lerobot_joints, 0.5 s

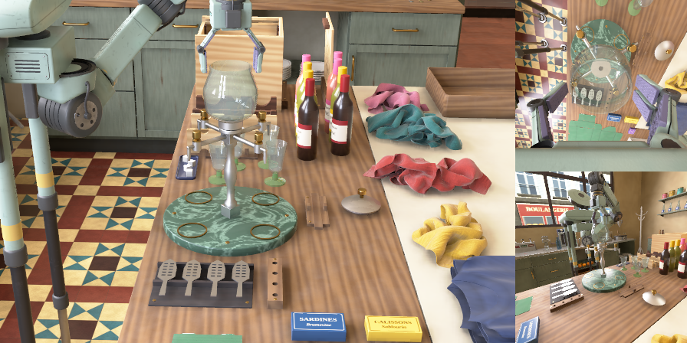R joints -54 124 58 97 49 112 -162, 602 -58 382, 0 0 -100, 98 18 0, 104. Torso joints 618. Base. Camera 671 -1638 858, 0 91 -42, 100 1 2
{"j1.pos": -53.5, "j2.pos": 123.9, "j3.pos": 58.0, "j4.pos": 96.6, "j5.pos": 49.4, "j6.pos": 111.9, "j7.pos": -161.6, "grip.pos": 87, "t1.pos": 618.1, "forward.pos": 0.0, "left.pos": 0.0, "turn_left.pos": 0.0}

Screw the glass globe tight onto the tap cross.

{"j1.pos": -51.1, "j2.pos": 120.6, "j3.pos": 55.8, "j4.pos": 96.7, "j5.pos": 51.8, "j6.pos": 114.9, "j7.pos": -154.1, "grip.pos": 69, "t1.pos": 617.9, "forward.pos": 0.0, "left.pos": -0.1, "turn_left.pos": 0.0}
